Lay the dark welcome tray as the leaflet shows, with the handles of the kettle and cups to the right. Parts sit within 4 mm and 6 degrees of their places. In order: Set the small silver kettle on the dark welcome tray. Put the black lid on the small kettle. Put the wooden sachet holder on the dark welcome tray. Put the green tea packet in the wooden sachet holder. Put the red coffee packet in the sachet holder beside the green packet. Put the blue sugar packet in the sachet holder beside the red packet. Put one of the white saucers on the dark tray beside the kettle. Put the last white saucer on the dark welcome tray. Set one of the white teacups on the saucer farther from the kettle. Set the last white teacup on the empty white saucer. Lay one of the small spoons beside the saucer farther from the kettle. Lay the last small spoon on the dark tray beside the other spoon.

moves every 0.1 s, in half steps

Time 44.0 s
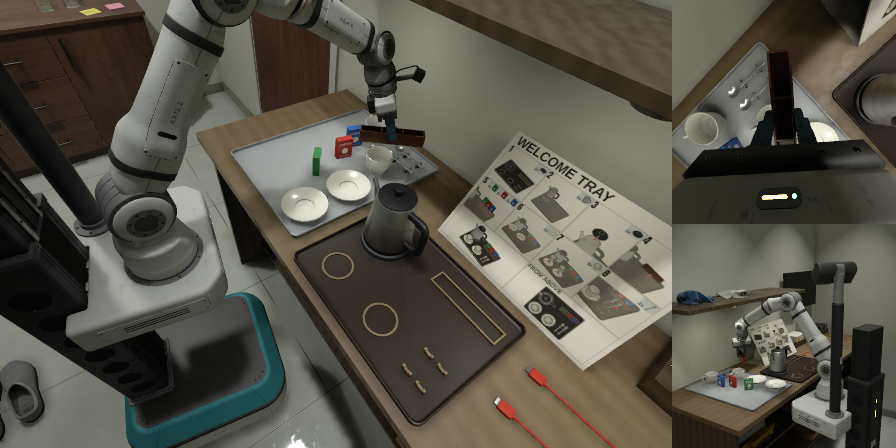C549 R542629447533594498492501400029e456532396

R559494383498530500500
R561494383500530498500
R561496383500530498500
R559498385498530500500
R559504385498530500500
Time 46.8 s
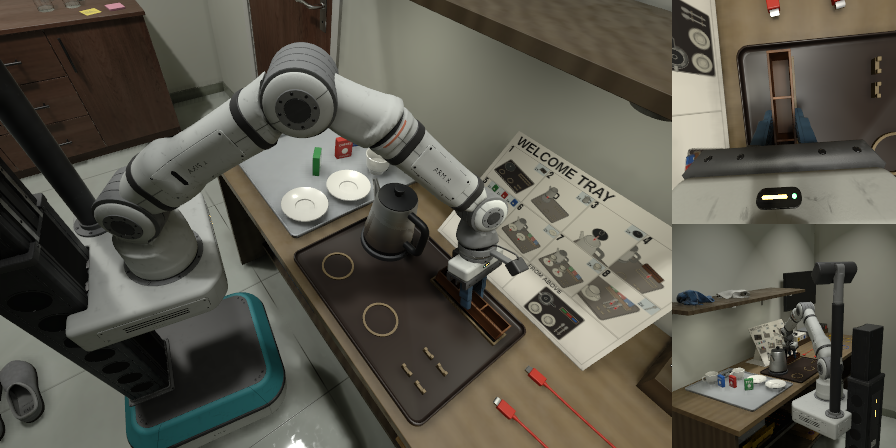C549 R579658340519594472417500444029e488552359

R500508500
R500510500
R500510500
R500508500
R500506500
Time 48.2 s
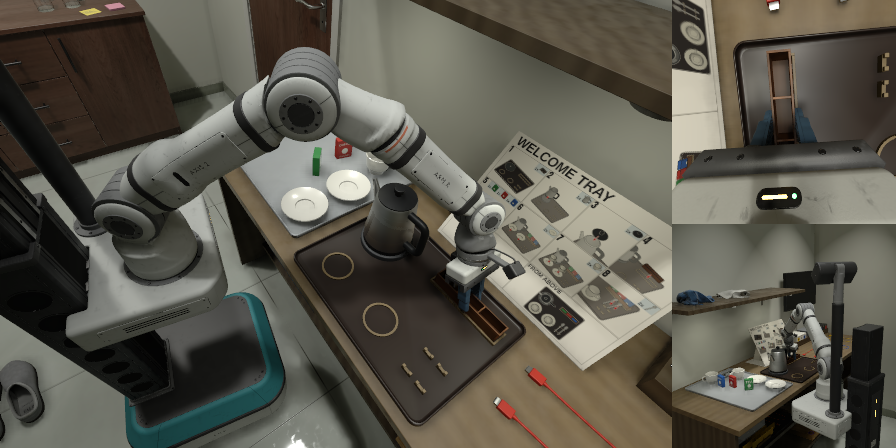C549 R579660340519594472417500444029e489554359

hold
hold
hold
hold
hold
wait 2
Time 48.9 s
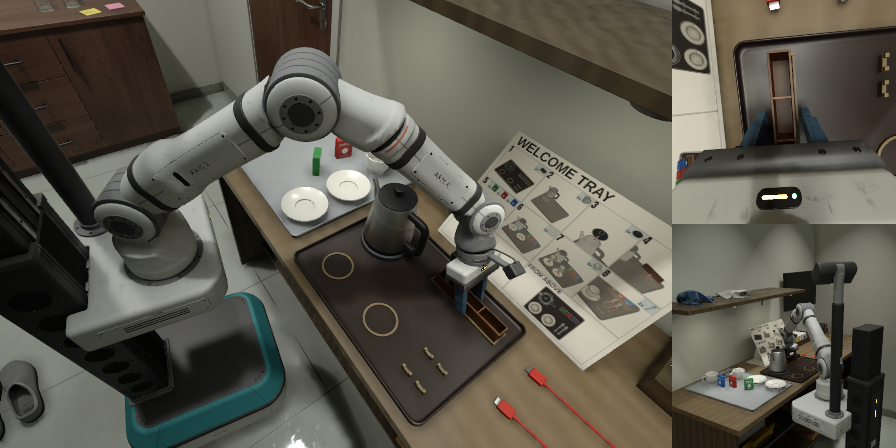C549 R579660340519594472417500444048e489554359

R492474508
R485446517
R467420530504502496500
R450408540508506492500
R432404549513514487500
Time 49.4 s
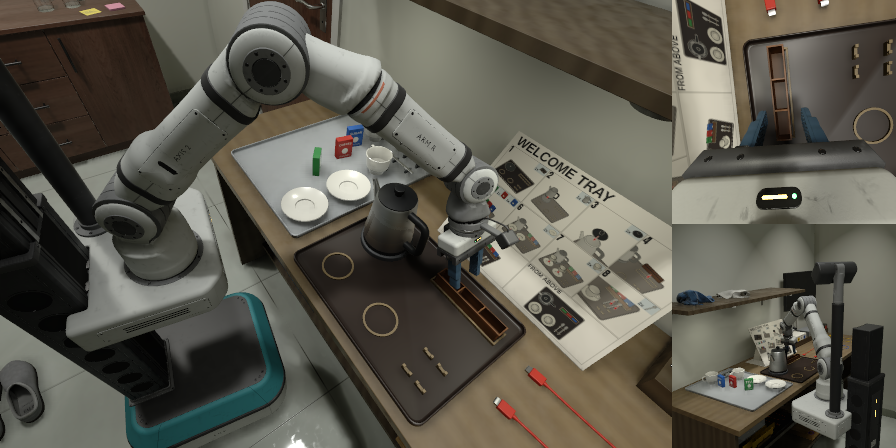C549 R571642348523594475416506446048e478542361

R422408554519522487500
R417416560525524487500
R411426568527526489489
R407438574528526491500
R408450582528522493500
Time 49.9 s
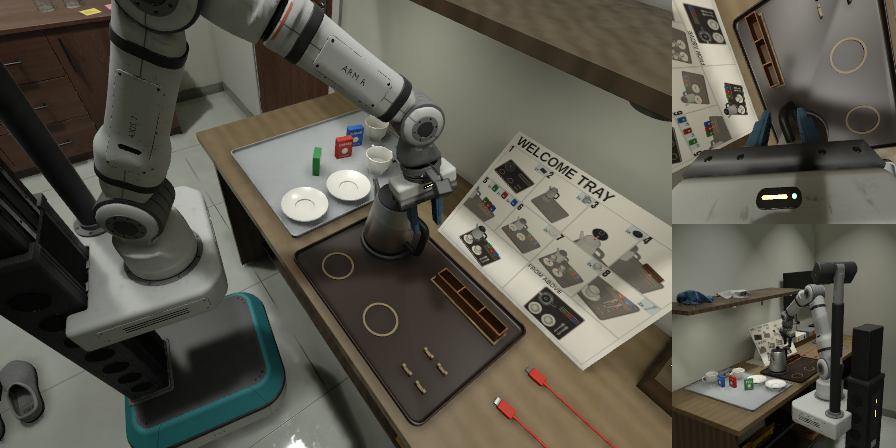C549 R547622365530595491408526471037e450523364

R408460590530520495500
R408470596530518497500
R411480602528516499500
R413488606528514503500
R415496610528512507500
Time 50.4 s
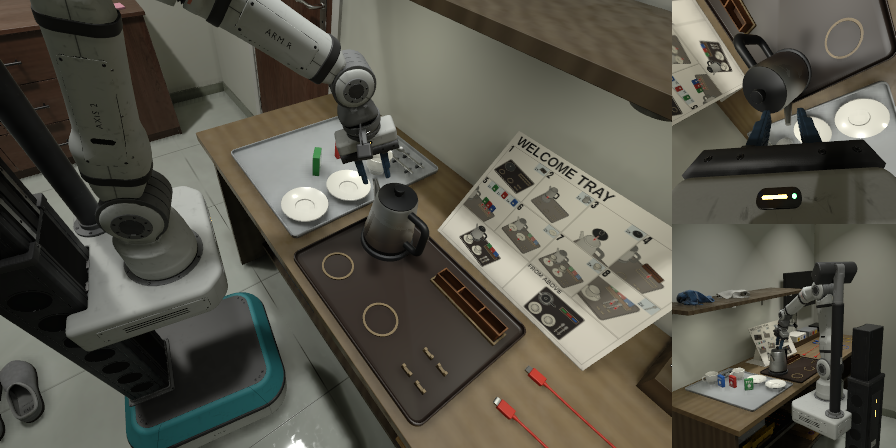C549 R523615392532594510406532493037e425516366

R419504614528510509500
R423514616527508511500
R428522618525508515500
R432534617521508519500
R435544615519508523500
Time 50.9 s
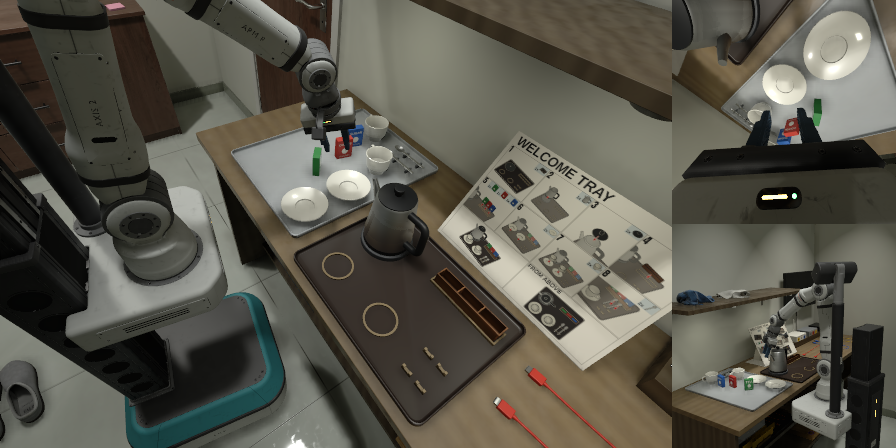C549 R502621423521594528402520507037e420515368

R443554611513508525500
R451562602509506524500
R460566586503502520500
R469562568499498516500
R482552545497496512500
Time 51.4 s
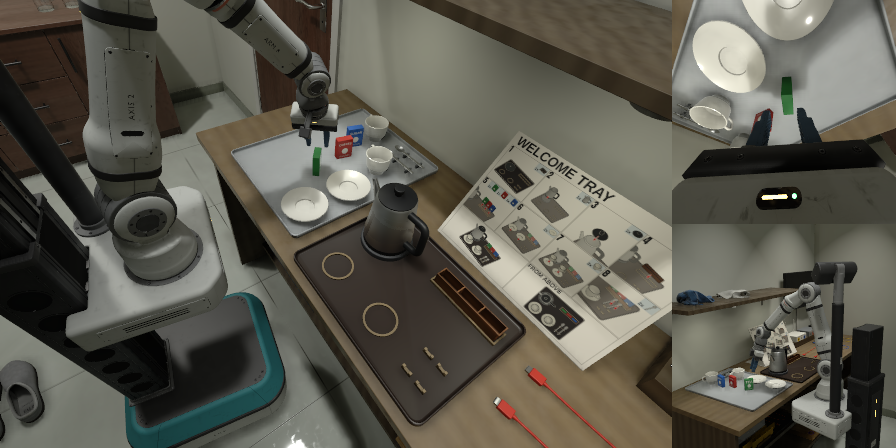C549 R491637446505595530401502510037e433519381

R493542526496496508500
R499522512
R498508502500500502500
hold
hold
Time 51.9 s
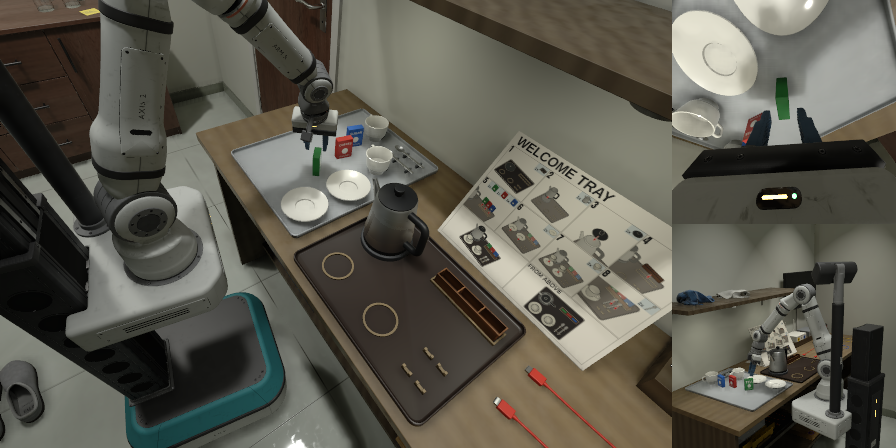C549 R490641448502596529400499509037e437521386

R502516506
R502532510
R503542514
R503540512
R502534510
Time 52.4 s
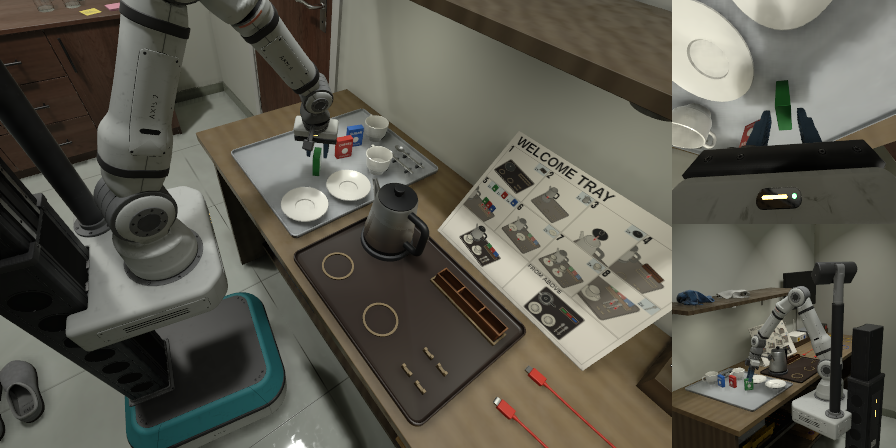C549 R491650451502596529400499509037e442524391

R500526508
R498514504
hold
hold
R500500500500500500497
R500500500500500500496
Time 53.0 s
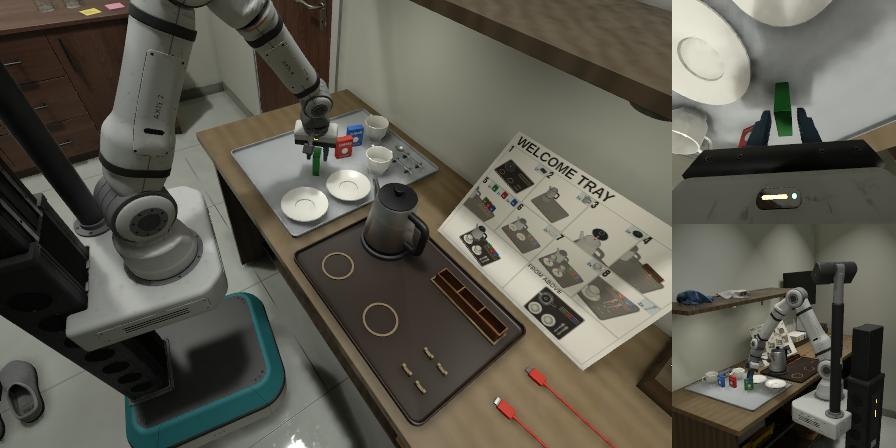C549 R491653451502596529400499509037e444526393

hold
hold
R500498500500500500497
hold
R500500500500500500497
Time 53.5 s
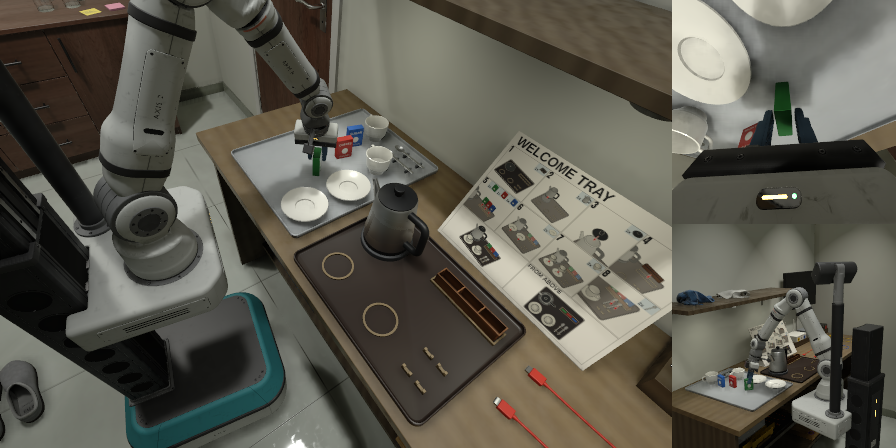C549 R491653451502596529400499509027e444526393

hold
R500500500500500500497
hold
R500500500500500500497
hold
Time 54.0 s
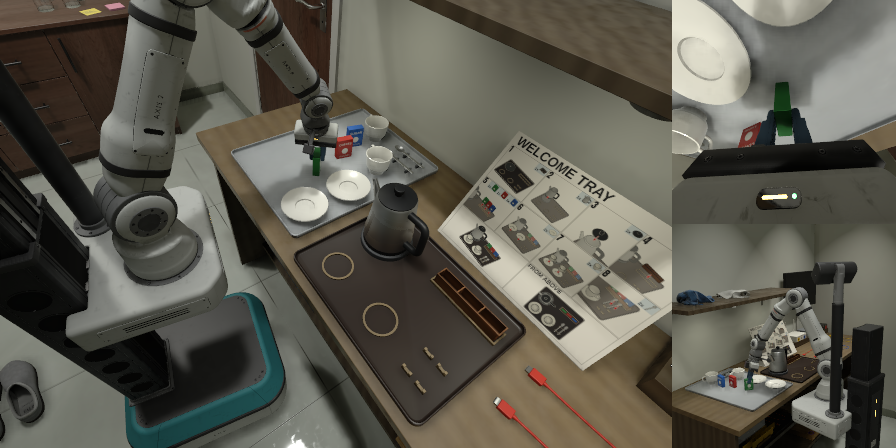C549 R491653451502596529400499509021e444526393

R500500500500500500497
hold
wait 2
R502480498
R508458496
R525440483500498500500
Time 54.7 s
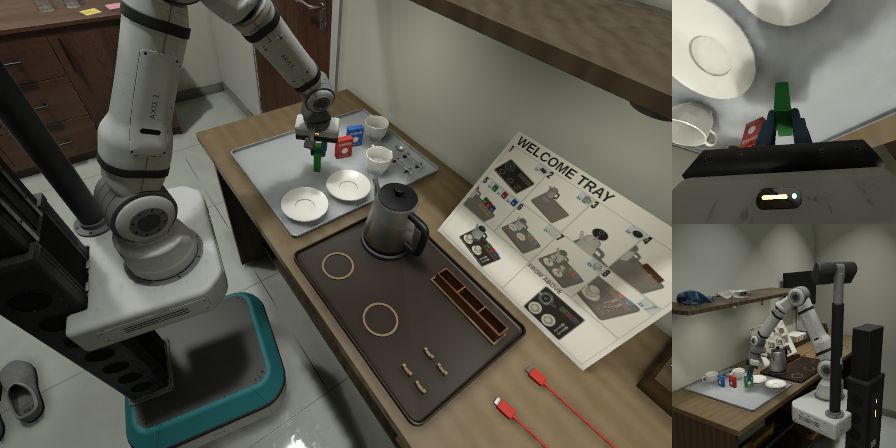C549 R492647451502596529400499509020e442524391

R549432468500494500500
R570432453500490500500
R583440442500484500500
R593452437500482500500
R597462435500482500500
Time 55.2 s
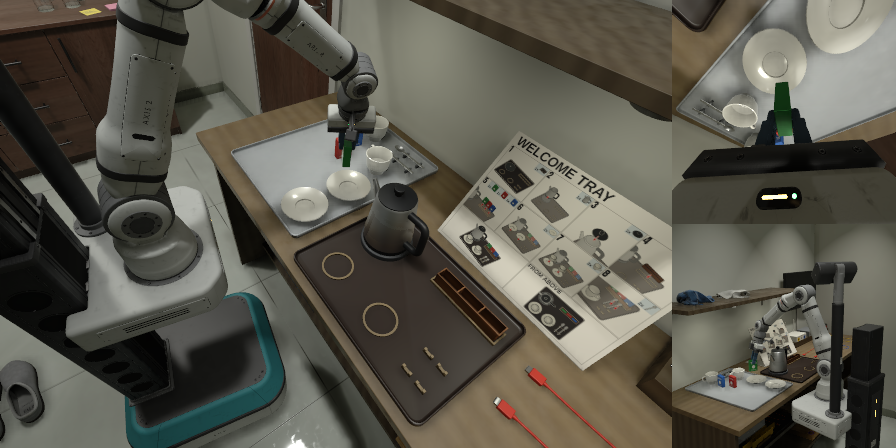C549 R511632438498596529400499498020e445523382

R599472431498480500500
R599478429498480500500
R599484425500480500500
R594488423500480498500
R590490418500482498500
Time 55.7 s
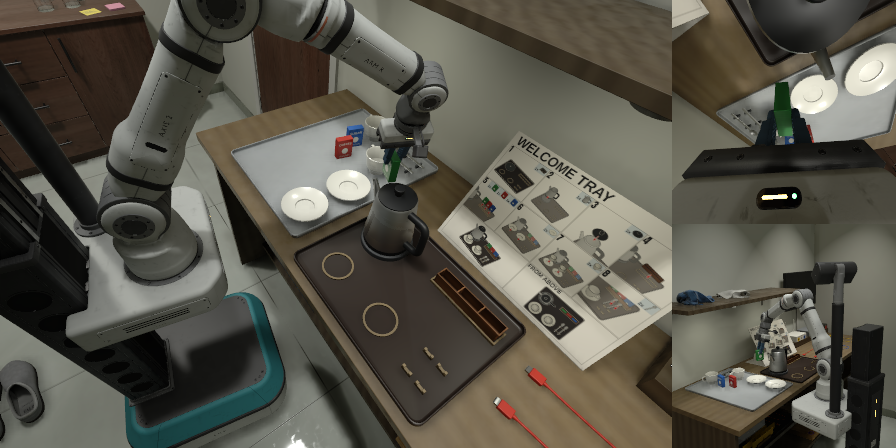C549 R540626416492596528403499477020e461530377

R586490414500482500500
R580490406500480500500
R571492400500480500500
R559494393500480498500
R549498388500480498500
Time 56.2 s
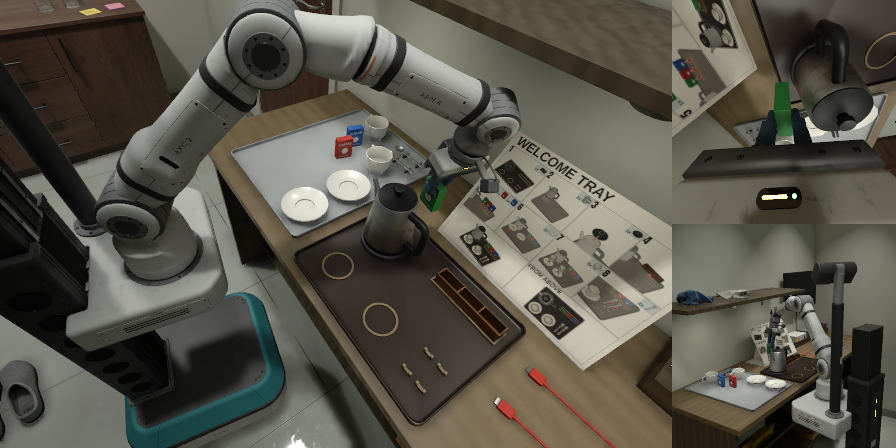C549 R560624389487595527409500459020e476540368

R541506384500482500500
R534516382500482500500
R529532389498482500500
R523544401498486500500
R518552423500490500500
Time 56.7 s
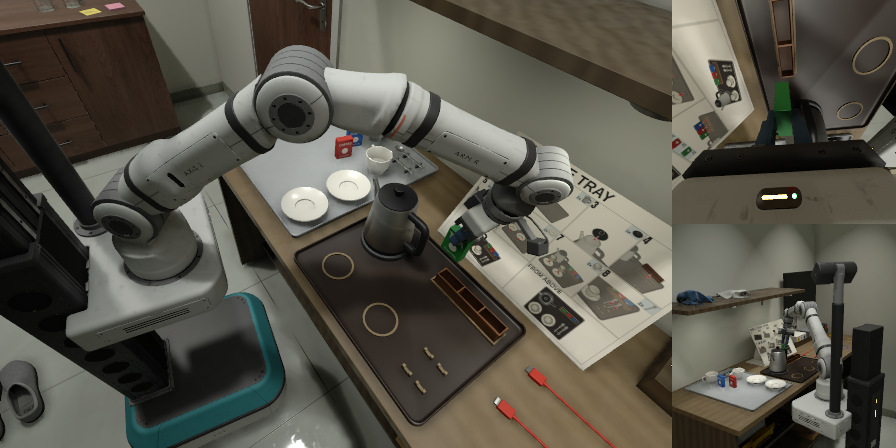C549 R568632360483595525416499445020e487552355

R513554443500494498500
R508548468
R503538486
R502520496
R500506498
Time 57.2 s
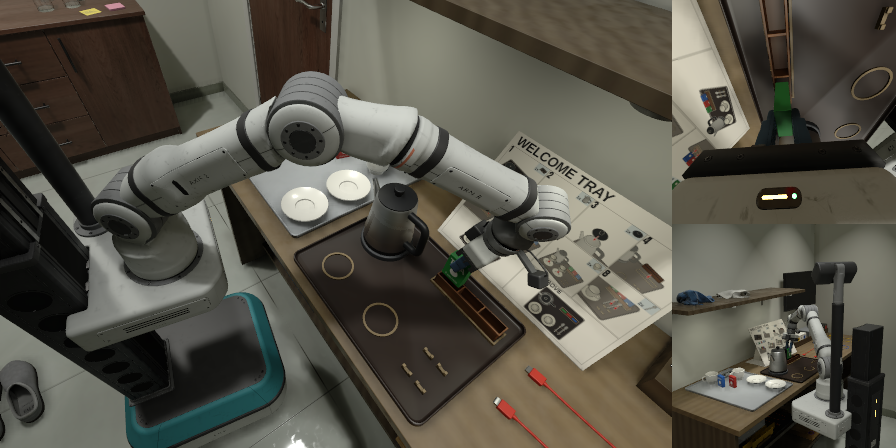C549 R570642353483595525417500444020e491558350

hold
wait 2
R500504500
R500508500
R500512500
R500510500
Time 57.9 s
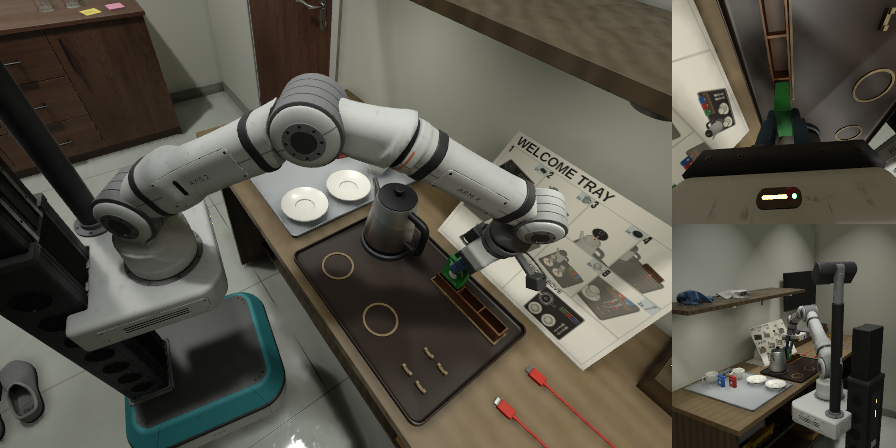C549 R570644353483595525417500444020e491558350

R500510500
R500510500
R498512500
R498512500
R500510500
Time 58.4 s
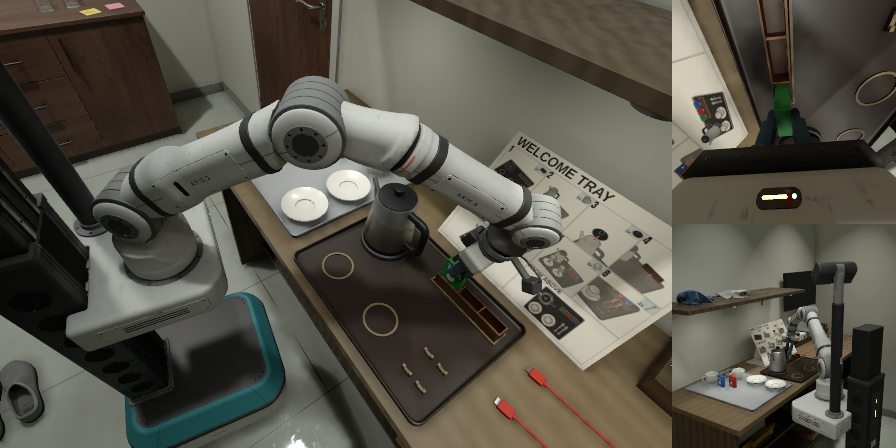C549 R570647353483595525417500444020e492559350

R500510500
R500510500
R500510500
R500510500
R500512500
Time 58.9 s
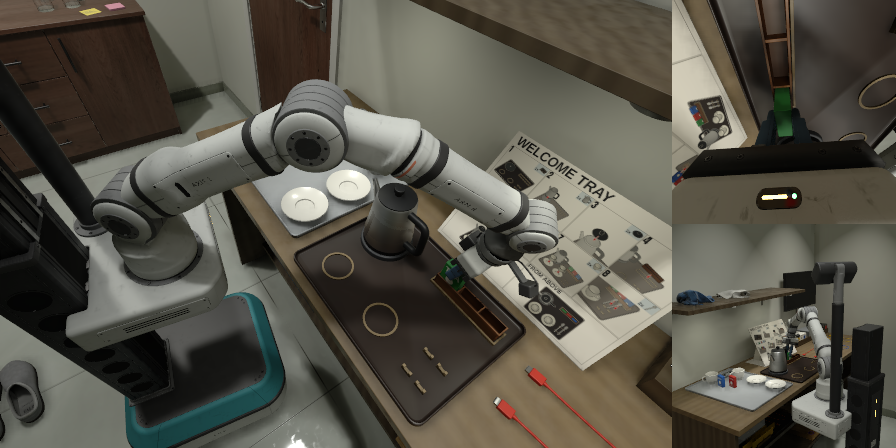C549 R570650354483595525417500444020e493560350

R500510500
R500510500
R500508500500498500500
R500506500
R500504500
R500500500
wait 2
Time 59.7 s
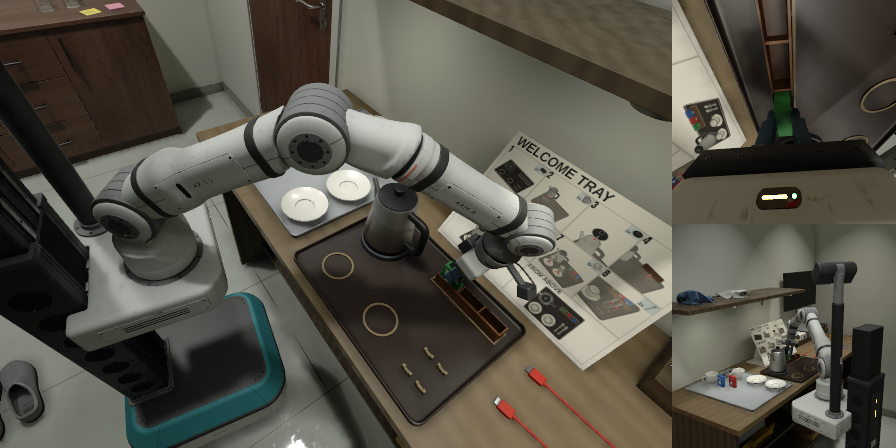C549 R570652354483595525418500443020e493561350

hold
hold
hold
R500500500500500500517
hold
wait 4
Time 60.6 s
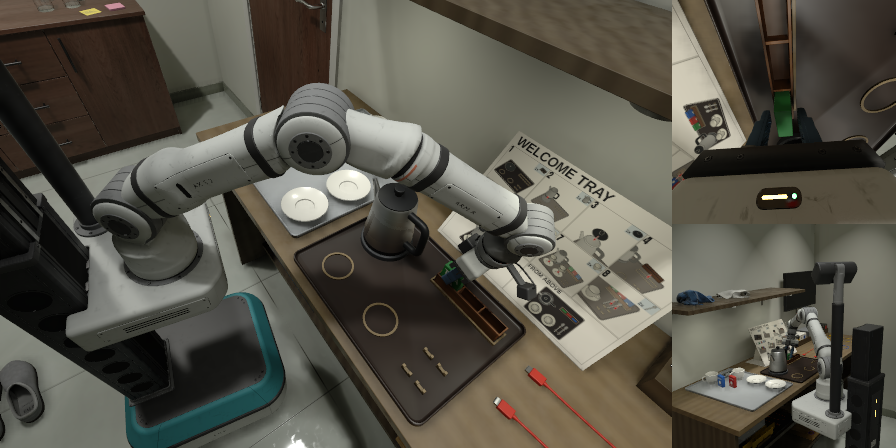C549 R570652354483595524418500443037e493561350

hold
hold
R504474496
R506448496500498498500
R505430516498496492500
R498424544493490488500
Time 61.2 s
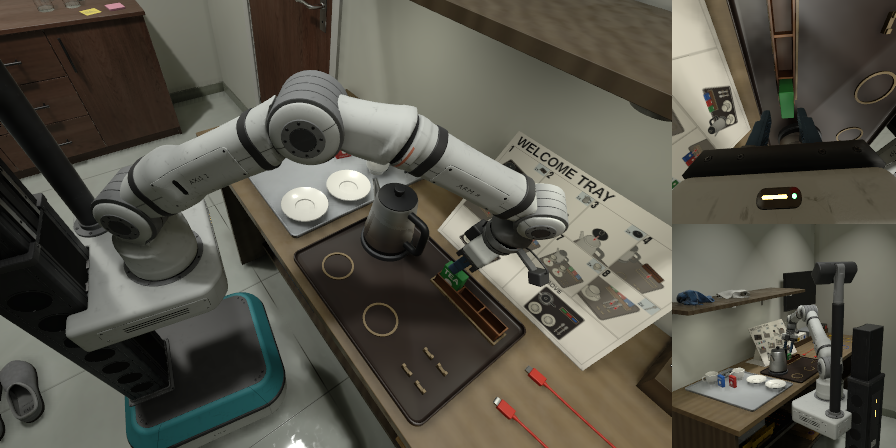C549 R571641356486596523419502441037e491558351

R490426577489484484500
R483436597487478483500
R475450611485472481500
R469462616485470481500
R461474616487468483500
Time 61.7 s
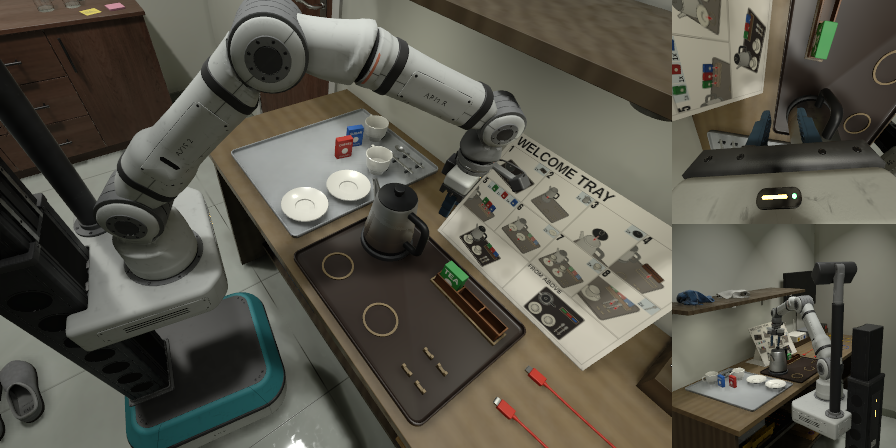C549 R565626384500600509436506423037e477541367

R453484614487468485500
R443492613489466484500
R435496609489466484500
R429498604491464484500
R425500602493464484500
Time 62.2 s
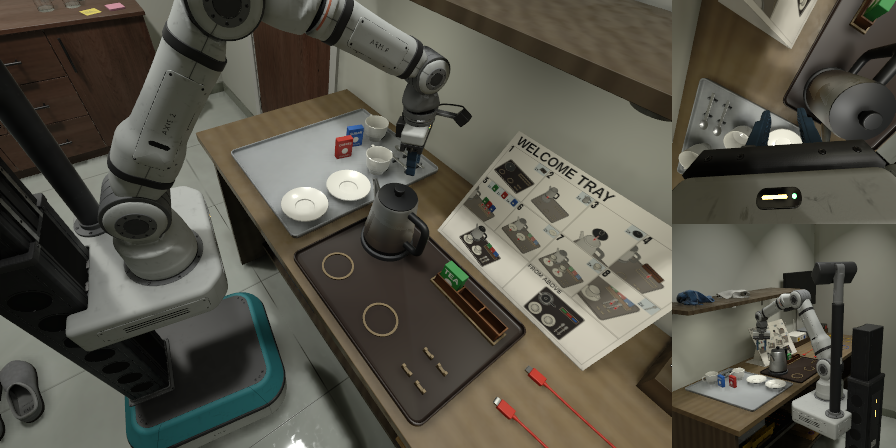C549 R547625413513599500465505406037e461531380

R421498600493462484500
R417498598495460484500
R417498598497460484500
R417500598499460484500
R419504602501458484500
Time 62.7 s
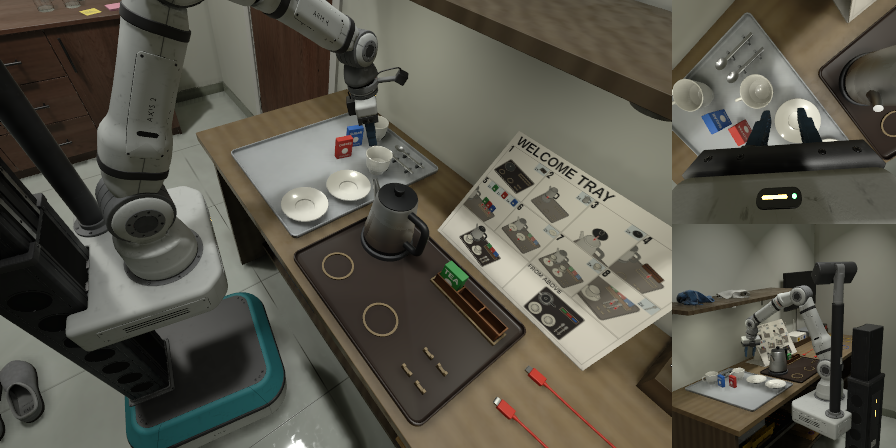C549 R524625440528596505503504400037e444524387

R421510602501458484500
R427524600501460488500
R434538595500464492500
R454552580498472498500
R471558561496482502500
